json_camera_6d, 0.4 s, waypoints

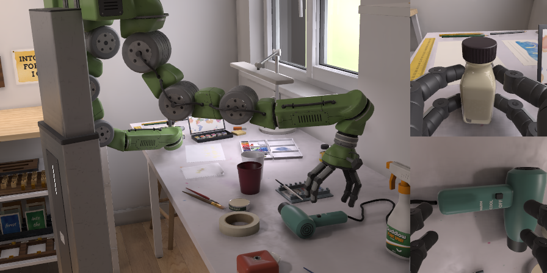R 337 166 1421, -21 96 20, -94 -14 -31, 98, tips 18 -57 147, 18 57 147, -18 57 146, -18 -57 147. L -148 -17 2302, -7 -10 99, 100 -6 6, 26, tips 19 21 146, 18 -21 145, -18 -22 145, -18 22 146. Base. Camera 649, -5 -96 -27
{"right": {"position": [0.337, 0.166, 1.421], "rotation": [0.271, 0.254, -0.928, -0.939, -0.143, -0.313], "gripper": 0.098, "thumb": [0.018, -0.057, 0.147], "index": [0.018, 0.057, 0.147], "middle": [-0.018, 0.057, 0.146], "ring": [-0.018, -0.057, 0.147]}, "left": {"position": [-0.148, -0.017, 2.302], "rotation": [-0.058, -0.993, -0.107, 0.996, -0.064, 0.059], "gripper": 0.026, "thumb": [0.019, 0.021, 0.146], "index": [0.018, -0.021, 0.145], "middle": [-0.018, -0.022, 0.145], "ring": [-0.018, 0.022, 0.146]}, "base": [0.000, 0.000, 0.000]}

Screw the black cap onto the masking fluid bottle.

{"right": {"position": [0.337, 0.166, 1.421], "rotation": [0.271, 0.254, -0.928, -0.939, -0.143, -0.313], "gripper": 0.098, "thumb": [0.018, -0.056, 0.146], "index": [0.018, 0.057, 0.146], "middle": [-0.018, 0.057, 0.146], "ring": [-0.018, -0.056, 0.146]}, "left": {"position": [-0.148, -0.017, 2.302], "rotation": [-0.057, -0.993, -0.107, 0.996, -0.063, 0.059], "gripper": 0.014, "thumb": [0.019, 0.022, 0.146], "index": [0.018, -0.021, 0.146], "middle": [-0.018, -0.022, 0.146], "ring": [-0.018, 0.022, 0.147]}, "base": [0.000, 0.000, 0.000]}
